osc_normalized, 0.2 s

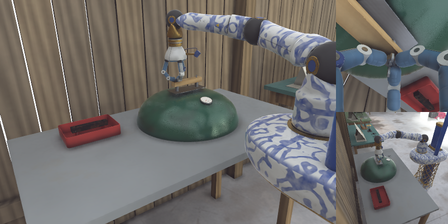R 660 40 191, 0 0 -100, -33 94 0, 12, tips 0 -16 133, 12 7 132, -9 9 132. Base. Camera -259 693 481, 78 -51 -36, -56 -83 -3

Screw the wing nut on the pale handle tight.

[0.000, -0.008, 0.002, 0.000, 0.000, 0.043, 0.54, 0.000, -0.052, 0.012, 0.053, 0.027, 0.006, -0.064, 0.039, 0.007, 0.000, 0.000, 0.000]
